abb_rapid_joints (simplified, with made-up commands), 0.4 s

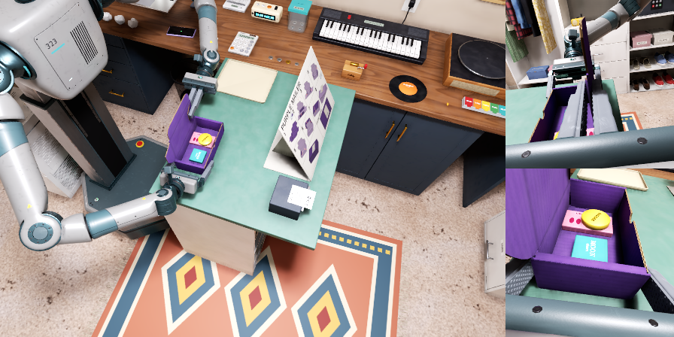R joints 44 39 -72 94 -60 47 -82, 509 -13 22, -14 90 -42, 99 16 1, 124. L joints 38 64 -76 122 -19 21 -112, 436 99 140, 17 -97 -16, -99 -17 0, 8. Torso joints 723. Base. Camera 982 -524 1101, -21 46 -86, 91 42 1
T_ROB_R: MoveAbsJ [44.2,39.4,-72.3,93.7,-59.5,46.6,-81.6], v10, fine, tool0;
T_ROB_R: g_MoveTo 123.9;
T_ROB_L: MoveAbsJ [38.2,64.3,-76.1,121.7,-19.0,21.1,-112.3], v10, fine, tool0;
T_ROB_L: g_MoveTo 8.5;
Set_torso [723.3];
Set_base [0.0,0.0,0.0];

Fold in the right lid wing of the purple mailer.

T_ROB_R: MoveAbsJ [43.6,40.0,-71.2,92.9,-57.7,48.1,-83.1], v20, fine, tool0;
T_ROB_R: g_MoveTo 128.0;
T_ROB_L: MoveAbsJ [39.8,64.3,-77.7,121.7,-20.0,21.0,-110.9], v20, fine, tool0;
T_ROB_L: g_MoveTo 4.5;
Set_base [0.1,0.0,0.0];
